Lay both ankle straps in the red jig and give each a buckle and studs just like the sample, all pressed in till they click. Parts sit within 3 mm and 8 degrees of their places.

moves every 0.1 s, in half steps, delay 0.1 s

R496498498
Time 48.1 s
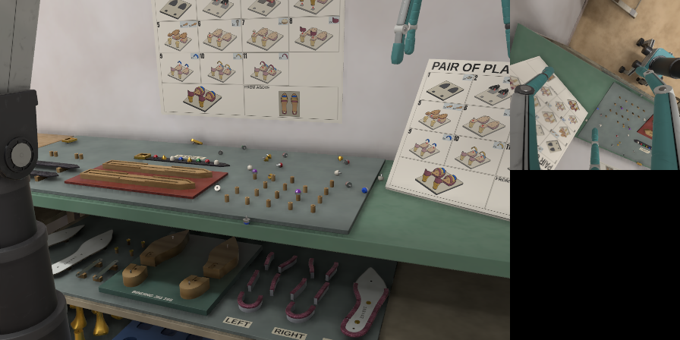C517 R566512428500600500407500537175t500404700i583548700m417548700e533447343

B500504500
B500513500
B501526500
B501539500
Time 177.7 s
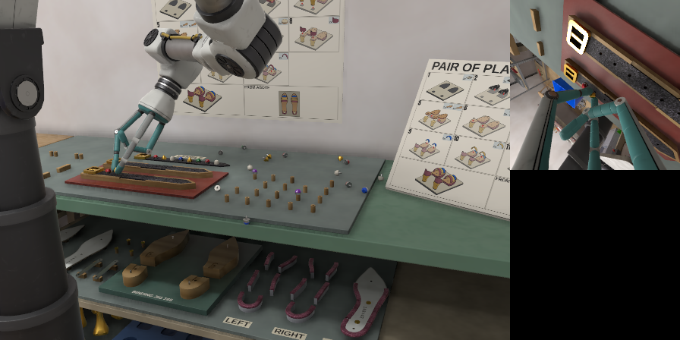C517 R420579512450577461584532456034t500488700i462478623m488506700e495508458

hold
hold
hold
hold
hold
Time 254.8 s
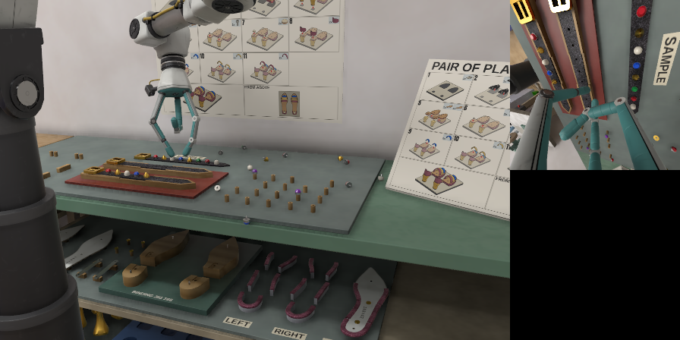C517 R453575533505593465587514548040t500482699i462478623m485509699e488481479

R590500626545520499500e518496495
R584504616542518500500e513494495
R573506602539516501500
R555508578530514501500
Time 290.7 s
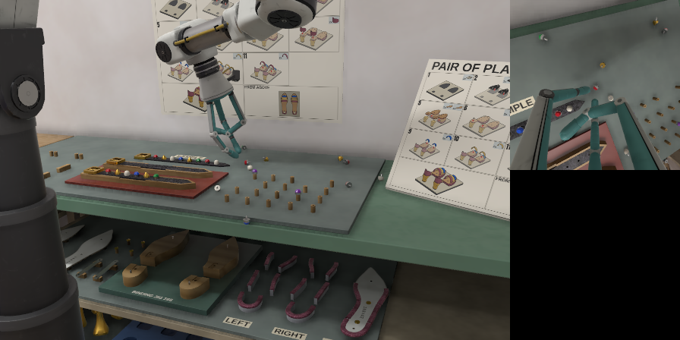C517 R488577540534594504538490408040t500482699i462478623m485508699e512488463

R496502498
hold
hold
hold
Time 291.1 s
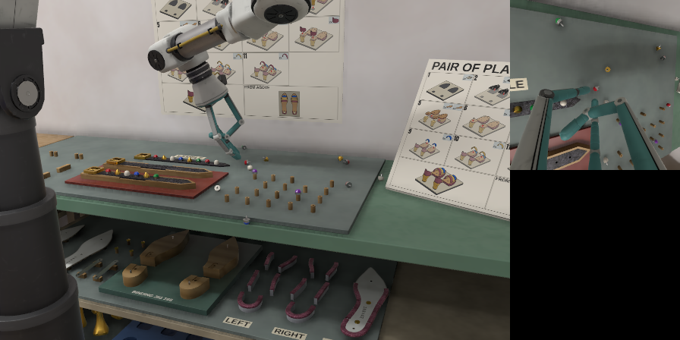C517 R488578540541591505556480420040t500482699i462478623m485508699e510486465

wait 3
R498504499502500481500
R498512499504498460500
R496518498506498443500
R497518501507496439500
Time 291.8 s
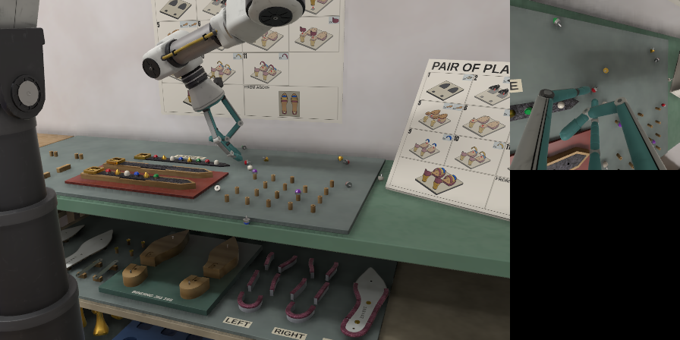C517 R489579540551586506554474420040t500482699i462478623m485508699e507487466

R504518502507498454500
R509518500
R511516501
R509512500
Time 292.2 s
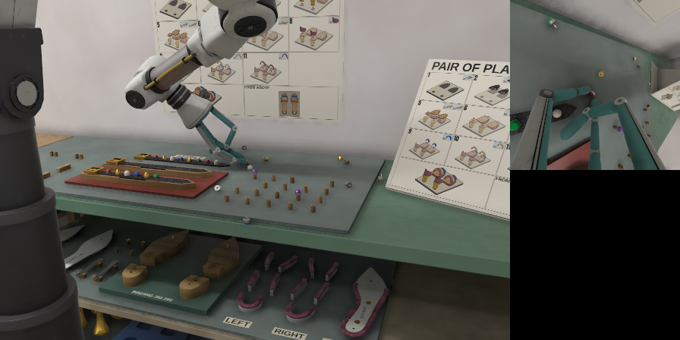C517 R491581540569571509547465419040t500482699i462478623m485508699e495492470

hold
R501502498
hold
Rt500499501
Rt500498501
hold
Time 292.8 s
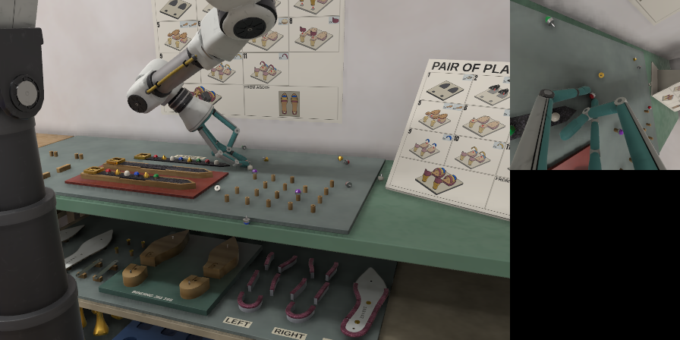C517 R491583541570571510547465419039t500483700i462478623m485508699e495492470

Rt500502501m502499501
hold
hold
Rt500503500m504498499
Rt500503500
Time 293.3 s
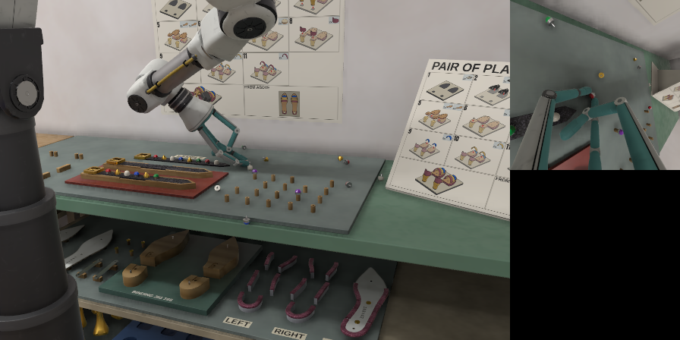C517 R492583541570571510547465419036t500485700i462478623m487507700e495492470

Rt500504500
Rt500505499m503498500
Rt500505498
Rm502496500
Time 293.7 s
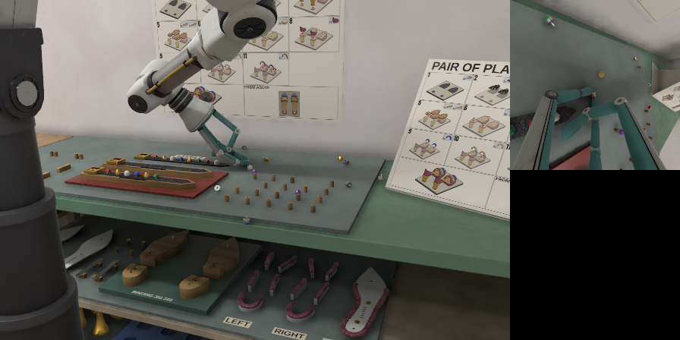C517 R492583540570571510547465419033t500488700i462478623m489508700e495492470

Rm503494499
Rm503493498
Rt500502499
hold
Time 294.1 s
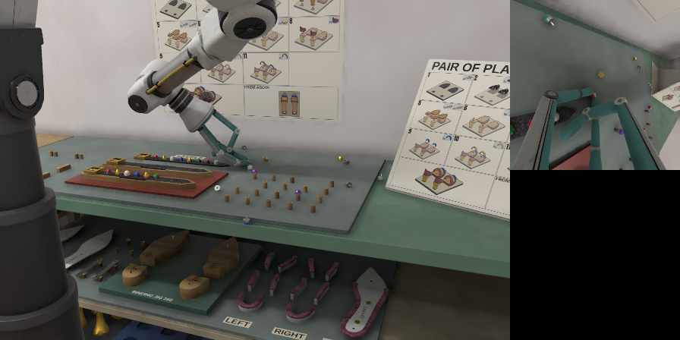C517 R492583540570571509547465419033t500489699i462478623m489508701e495492470

hold
R489484499503500508500
R478472496506502519500
R449460491513508542500
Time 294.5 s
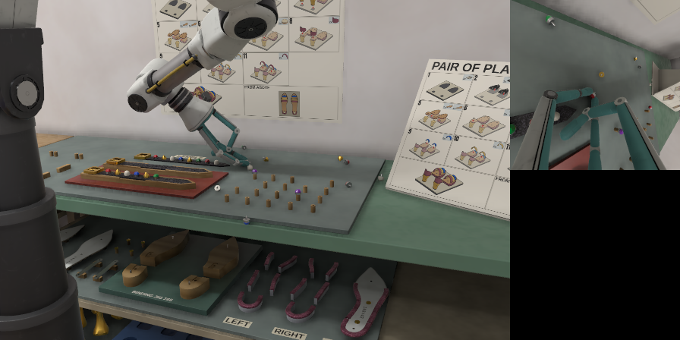C517 R491582540568572510548466419033t500488699i462478623m488506700e495492470

R420456486519512562500
R397458483522516579500e587488449
R383464481522518586500
R375470482520518587500
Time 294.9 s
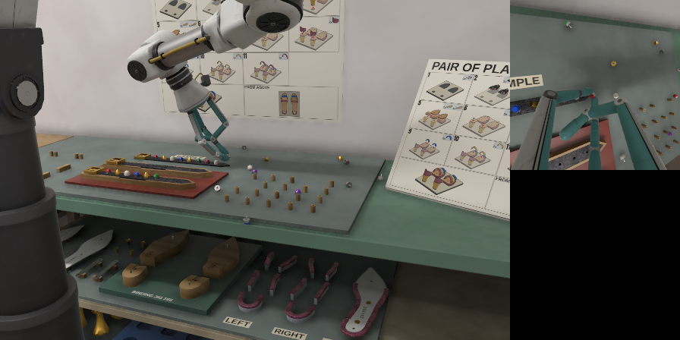C517 R477578538541590514550491414033t500488699i462478623m488506700e507490465

R372478480515518587500
R372484480513518588500
R372492480510520589500
R371498482507520590500
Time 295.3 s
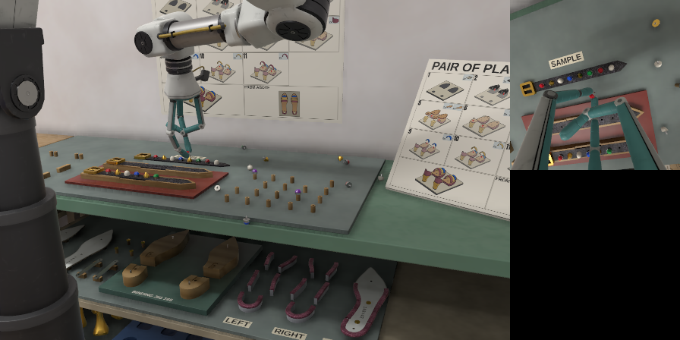C517 R454575535496598520538520410033t500488699i462478623m488506700e517493455

R374502481504518589500
R384510483501516585500
R398514486500514578500
R425520490500512560500
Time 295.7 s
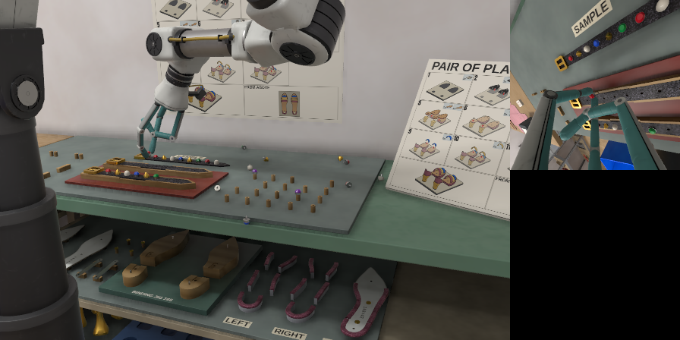C517 R431575533454585523515534407033t500488699i462478623m488506700e519502443

R448520493500508540500
R470516494500504522500
hold
R494502499
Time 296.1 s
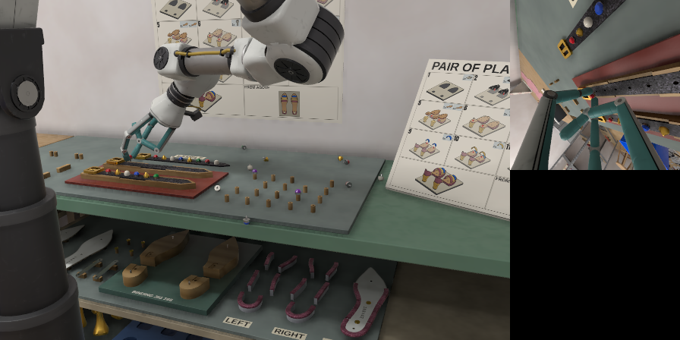C517 R422578532437573525503535407033t500488699i462478623m488506700e517508437

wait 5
R498500499
hold
hold
hold
hold
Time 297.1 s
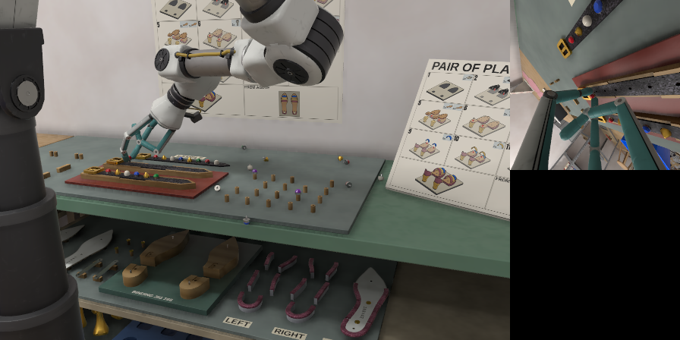C517 R422578532436572526503535407033t500488699i462478623m488506700e517508437

hold
R499500497500502500500
R499502497499502502500
R499504497
R499504497
R498506499
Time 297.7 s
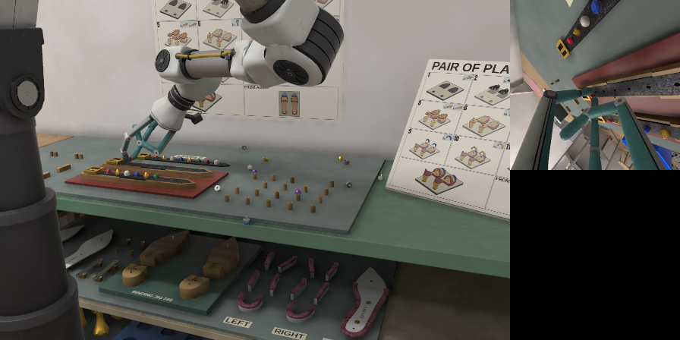C517 R422579532435572526502535406033t500488699i462478623m488506700e517509437

R498506499
hold
hold
hold
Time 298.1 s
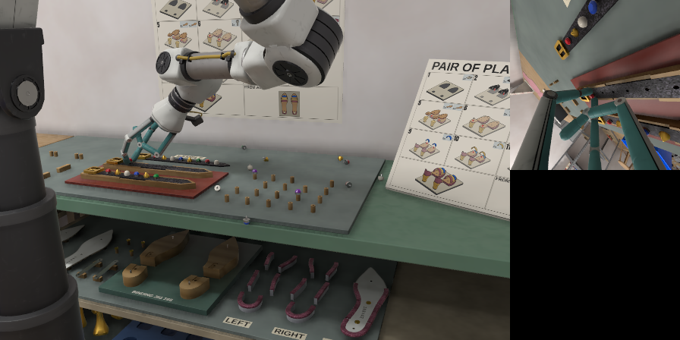C517 R422580532435572526502535406033t500488699i462478623m488506700e517509436

R496498498
hold
hold
hold
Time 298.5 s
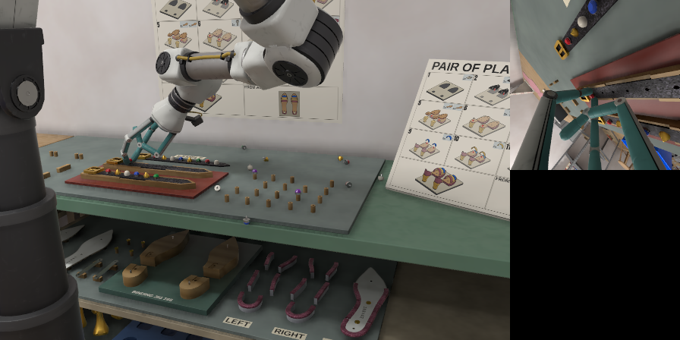C517 R422580531435572526502535406033t500488699i462478623m488506700e517509436

hold
hold
Rt500498499m497502500
hold
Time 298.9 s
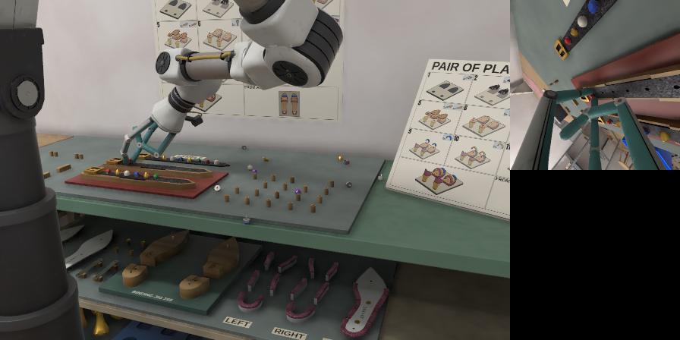C517 R422580531435572526502535406033t500488699i462478623m488506700e517509436

hold
Rt500496501
hold
hold
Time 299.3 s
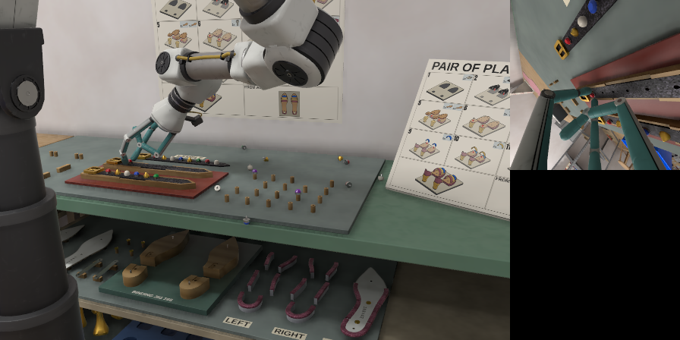C517 R422580531435572526502535406038t500484699i462478623m485508700e517509436

Rm500501499
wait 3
R498486499
R500474500498502499500
R508470502490512502500
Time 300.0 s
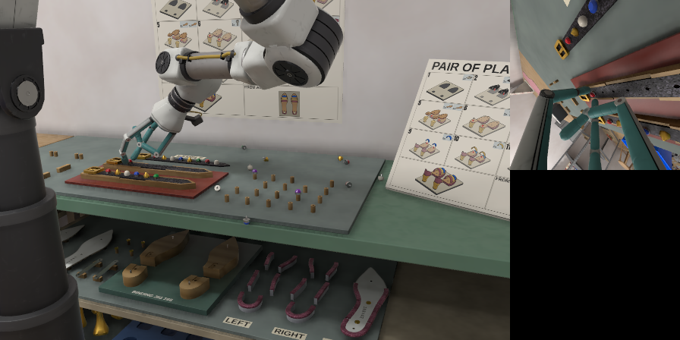C517 R422579531435572526502535406039t500483699i462478623m485509700e517509436

R522474504476524504500
R545482508458542509500
R569486513442558510500
R590490517432572512500
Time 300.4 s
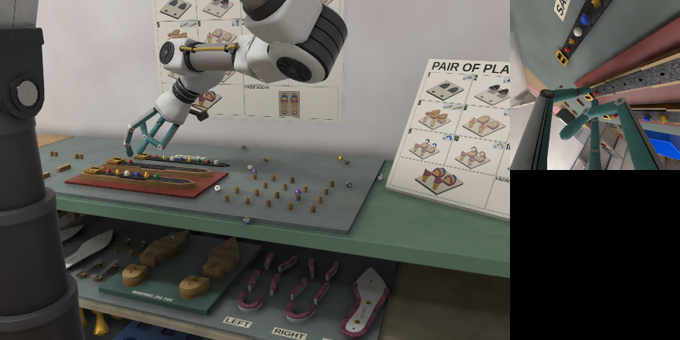C517 R427575532437574525487521403039t500483699i462478623m485509700e518508437

R600490519428578512500
R608494519428582512500
R610494520429582510500
R612496521429584508500
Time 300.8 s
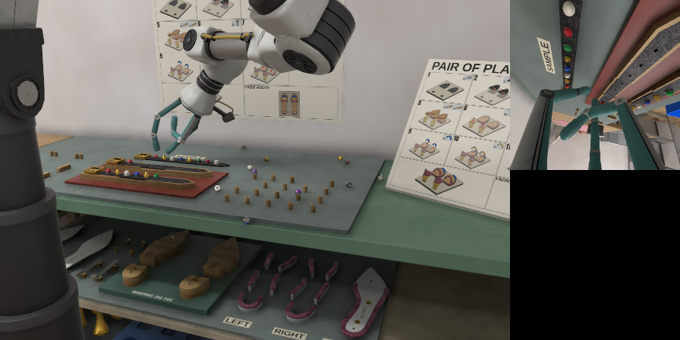C517 R444575535442579520447482417039t500483699i462478623m485509700e521505437

R612496521433584505500
R612498521434584503500
R612498521437586503500
R614498522437586503500
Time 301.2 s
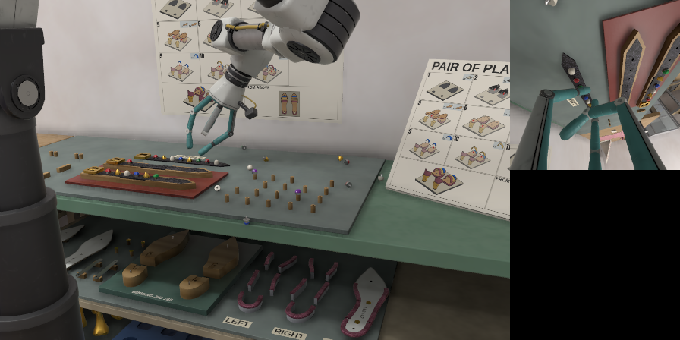C517 R462575539448584515419456461039t500483699i462478623m485509700e523501439

R612500521437588501500
R614498522440588500500
R612500521441590498500
R610500520443592494500
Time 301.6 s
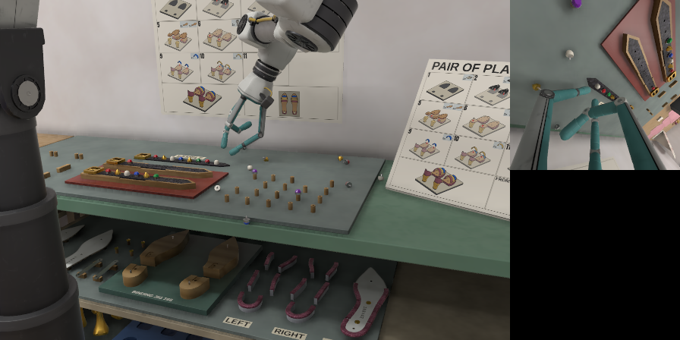C517 R481576543453588509414452519039t500483699i462478623m485509700e523497444

R608502519445592493500
R598504519448588493500
R588504516455582492500
R565506512465564494500
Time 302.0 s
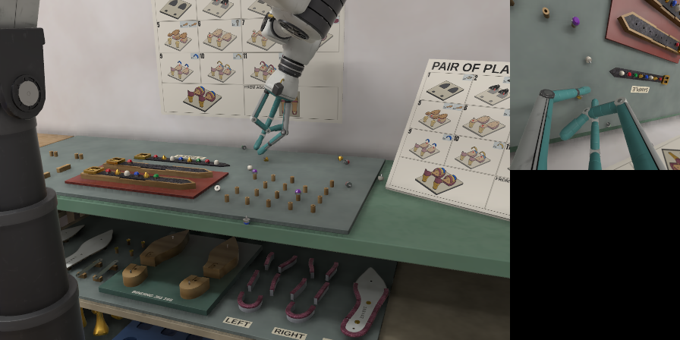C517 R499577546459591504436468570039t500483699i462478623m485509700e520492451

R546506507476546495500
R525504503487526496500
hold
hold
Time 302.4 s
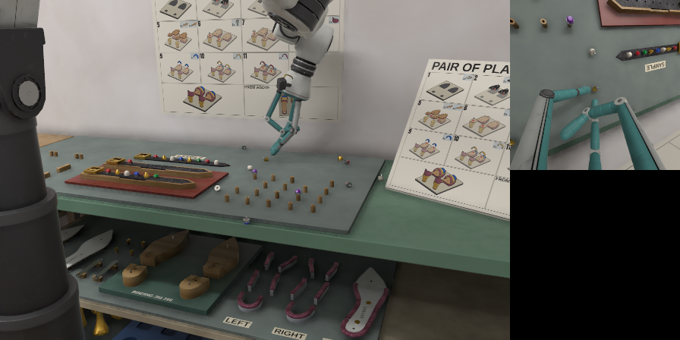C517 R507578547462592501456481588039t500483699i462478623m485509700e516489458

R499496497
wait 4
R497496496
hold
hold
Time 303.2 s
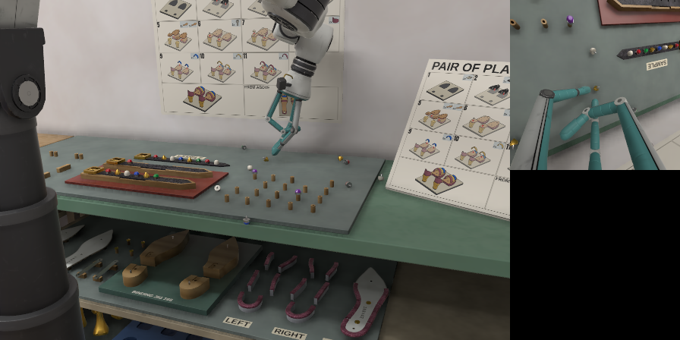C517 R507578547463593501456481588039t500483699i462478623m485509700e516489458

hold
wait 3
R490500497
R481504498
R474508499e496500505
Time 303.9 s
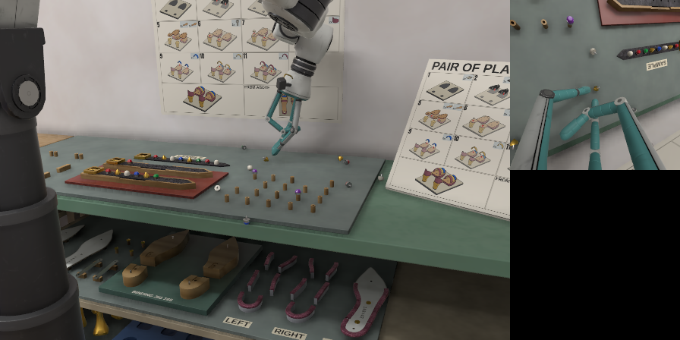C517 R507578547463593501456481588039t500483699i462478623m485509700e516489458

R472510498
R478514500
R483518498
R487518498
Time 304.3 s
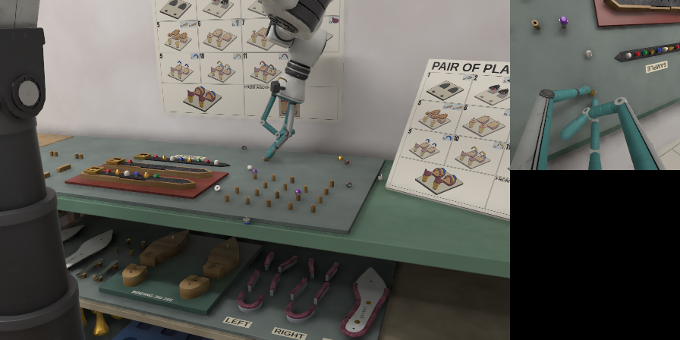C517 R504581547463593501456481588039t500483699i462478623m485509700e516490457

R490514497
hold
hold
Rt500499500
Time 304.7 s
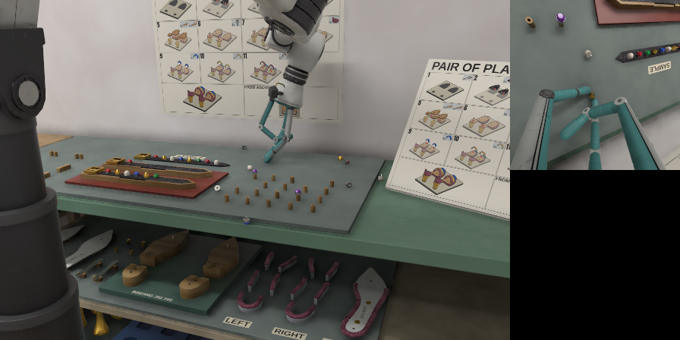C517 R503583547463593501456481588039t500483699i462478623m485509699e515491458

hold
Rt500498500m499500500
hold
Rt500502501m502499501
Rt500502501
hold
Rt500502501m502498501
Rm503498500
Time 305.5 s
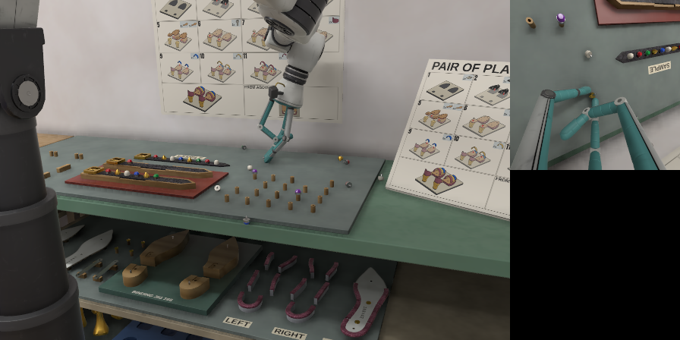C517 R503583547463593501456481588038t500484700i462478623m487508700e515491458

Rt500503500m503497499
R496500500t500505499m504497499
Rt500506498m503498499
Rt500506498m504498498
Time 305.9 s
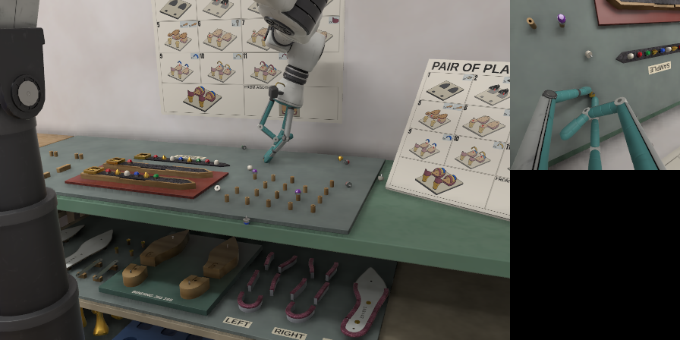C517 R503583547463593501456482588034t500485701i462478623m489506700e515491458

Rt500506498
Rm504496499
Rm503494498
hold
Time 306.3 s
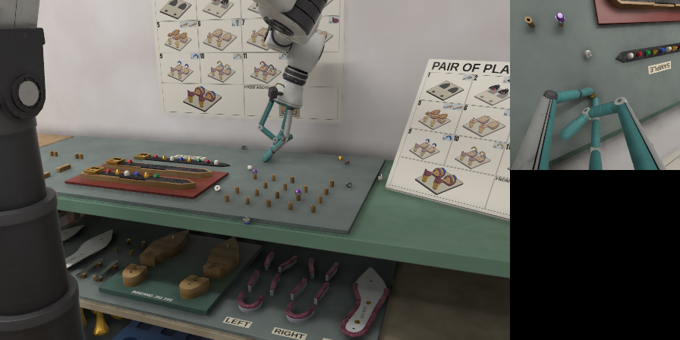C517 R502583547463593501456481588033t500489699i462478623m490508700e514491458

Rt500503500
R497494496503498499500t500502500
R495484493511488496500
R489474486523476493500
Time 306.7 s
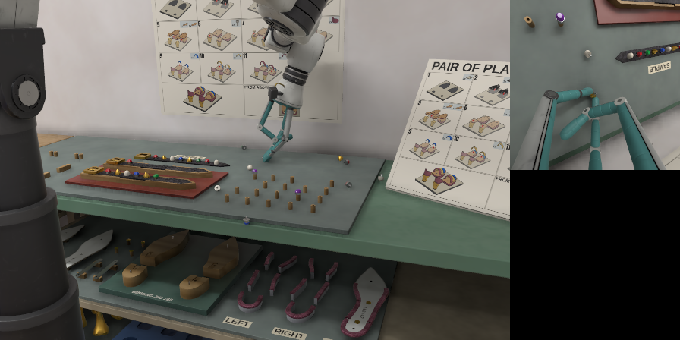C517 R502583547463593501456481588033t500488700i462478623m489507700e515491458

R481470475542458487500
R472472462556444481500
R464480451569430471500
R455486442576420463500
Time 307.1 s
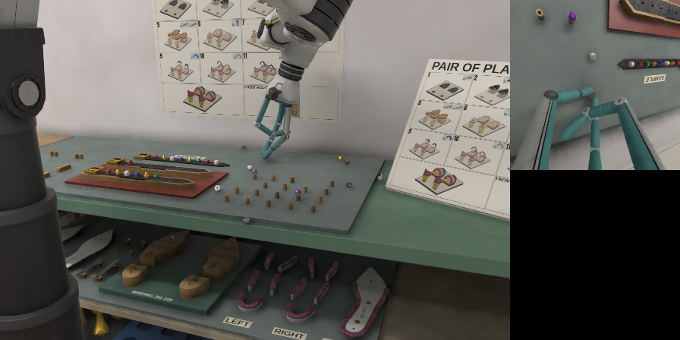C517 R501580545467594512439470573033t500488700i462478623m489507700e524494445

R447494439580414454500
R443498434580412445500
R440504435579414438500
R440510435576416430500
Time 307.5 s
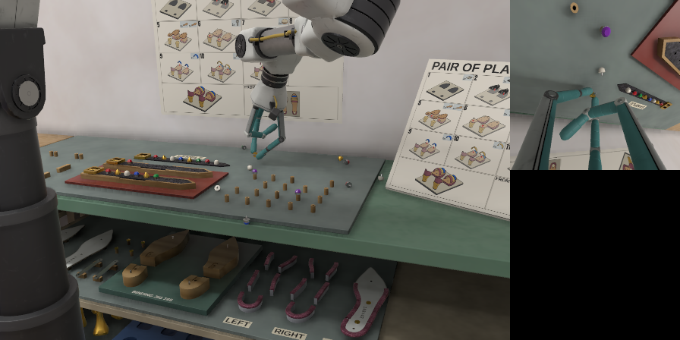C517 R496579538477589539409467523033t500488700i462478623m489507700e534498422

R441516438574420425500
R445522440571426419500
R452528448561438425500
R462532459545456440500
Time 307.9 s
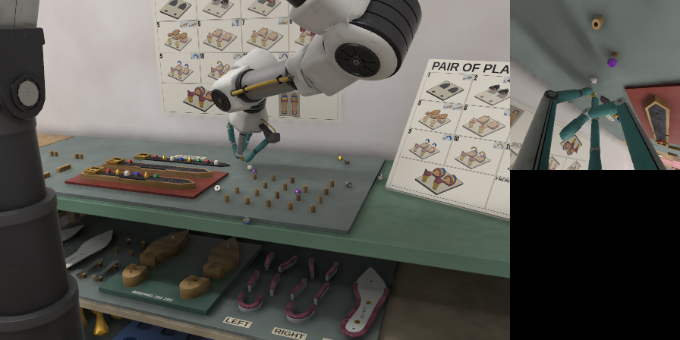C517 R488580530487574566404506473033t500488700i462478623m489507700e534504402

R476528475528474460500
R486518487
hold
R498500499504498497500
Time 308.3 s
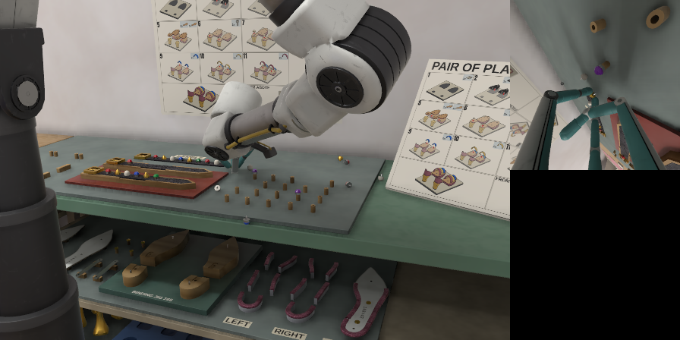C517 R484584525491563577417538460033t500488700i462478623m489507700e528511392

hold
hold
hold
R498498499
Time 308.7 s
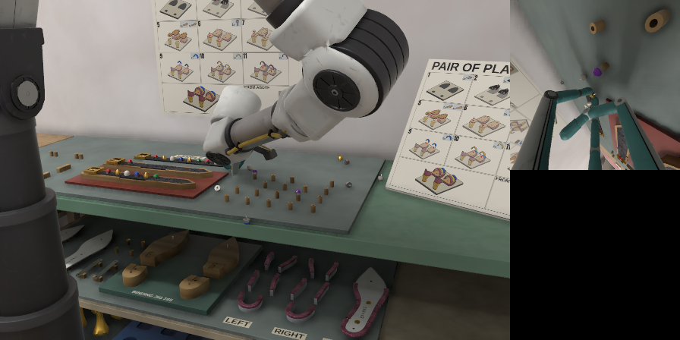C517 R484584525491562578417539459033t500488700i462478623m489507700e528512392

hold
hold
R497500501
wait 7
R498498499498500499500
R498500499497500501500
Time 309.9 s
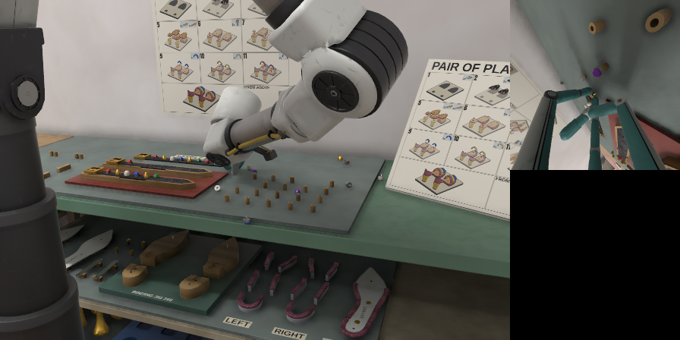C517 R484584525491562578417539459033t500488700i462478623m489507700e527512392

R498502499
hold
hold
hold
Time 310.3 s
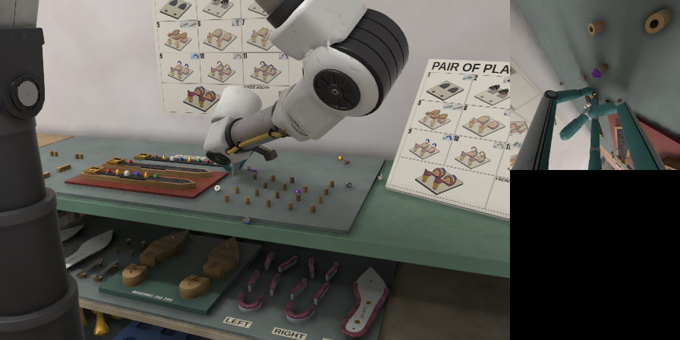C517 R484585525491563577417538459033t500488700i462478623m489507700e528511392

Rt500498500m498501500
Rt500498499m498501499
hold
Rt500498500m497502500
Rt500496501
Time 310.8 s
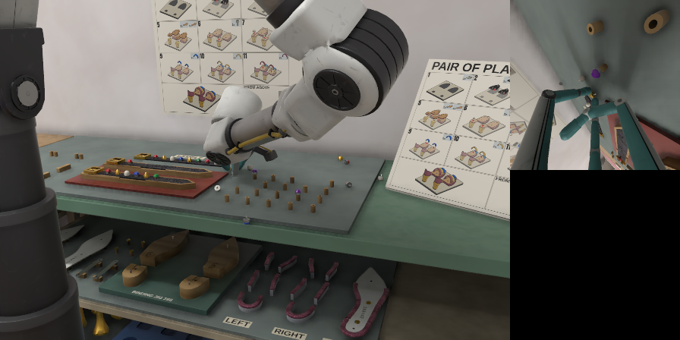C517 R484585525491563577417538459036t500486699i462478623m487508699e528511392

Rm498501501
Rt500498500
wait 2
R498490499
R498480499496500498500
R500470504479498497500e532466535
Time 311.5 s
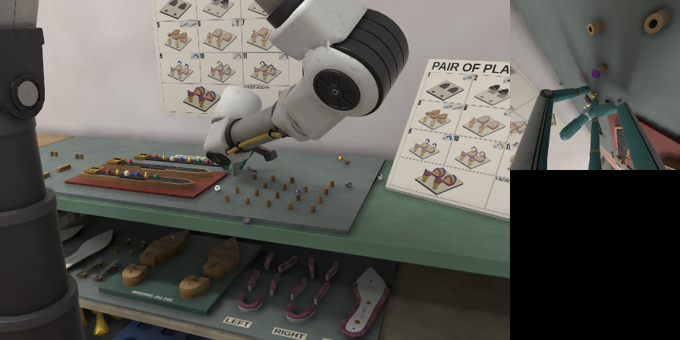C517 R484585525491563577417538459040t500482700i462478623m485509700e528511392

R498466508457496492500e547446578
R499470511438494490500
R496478509426490488500
R492482507419490488500
